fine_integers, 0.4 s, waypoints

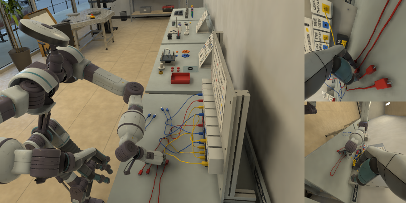R 535 -566 1142, 64 4 -76, 1 100 6, 8, tips 21 38 153, 23 79 155, 8 54 93. L 670 -205 871, 5 65 -76, -100 2 -5, 9, tips 21 -37 153, 23 -79 155, 9 -55 93. Base. Camera 837 -1181 1830, -15 85 -50, 99 14 -6
53475,-56565,114229,361,24403,656,815,2102,3778,15347,2323,7871,15507,841,5395,9313,66996,-20534,87051,-17930,17940,6035,904,2091,-3726,15302,2332,-7888,15525,871,-5453,9266,0,0,0

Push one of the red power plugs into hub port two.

53519,-56563,114220,361,24405,657,861,2112,3759,15351,2335,7864,15504,831,5418,9273,66977,-20426,87024,-17936,17931,6005,315,2166,-4184,15346,2432,-7288,15525,870,-5398,9282,22,-2,0
